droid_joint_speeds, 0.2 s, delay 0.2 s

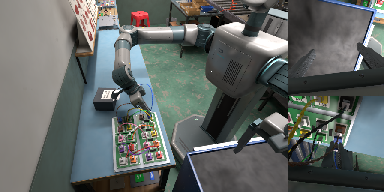R joints 92 29 -95 95 -63 84 81, 532 -69 864, -38 21 -90, -31 -95 -9, 13. L joints 128 68 -100 117 -66 106 -130, 452 400 1063, 0 0 -100, 0 -100 0, 128. Torso joints 592. Base. Camera 805 403 1509, -33 -63 -70, -88 47 -1

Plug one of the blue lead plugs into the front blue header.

[-0.03, 0.00, -0.01, 0.00, -0.03, -0.02, -0.01, 1.00, 0.00, 0.00, 0.00, 0.00, 0.00, 0.00, 0.00, 0.00, 0.000, 0.000, 0.000, 0.00]
